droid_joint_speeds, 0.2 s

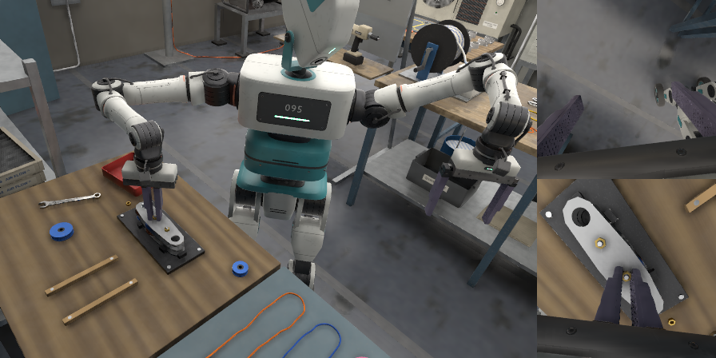R joints 75 73 -71 118 -91 97 38, 383 -338 70, 0 0 -100, 11 -99 0, 12. L joints -12 125 18 96 124 -90 16, 398 429 242, 0 0 -100, 0 -100 0, 128. Torso joints 371. Base. Camera 1155 -7 845, -79 -3 -61, -11 99 9

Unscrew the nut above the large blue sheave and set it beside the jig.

[-0.05, -0.01, 0.06, 0.00, -0.01, 0.02, -2.07, 1.00, 0.00, 0.00, 0.00, 0.00, 0.00, 0.00, 0.00, 0.00, 0.000, 0.000, 0.000, 0.00]
